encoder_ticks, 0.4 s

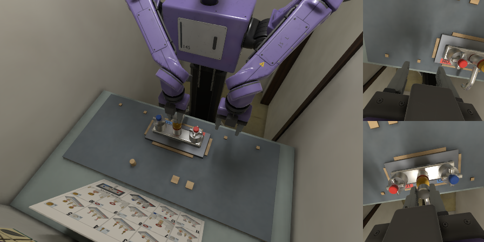R joints 144 -5 41 96 -6 -65 68, 447 20 175, 0 0 -100, 3 -100 0, 27. L joints 162 22 17 120 -17 -61 50, 428 212 188, 1 0 -100, 3 -100 0, 60. Torso joints 765. Base. Camera 798 199 744, -50 -22 -83, -38 92 -2
3687,1989,2519,3135,1978,1306,2818,27,3890,2302,2240,3415,1857,1353,2618,60,765,0,0,2048

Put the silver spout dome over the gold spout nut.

3688,1985,2522,3139,1979,1311,2821,18,3891,2302,2239,3415,1856,1353,2618,60,765,0,0,2048
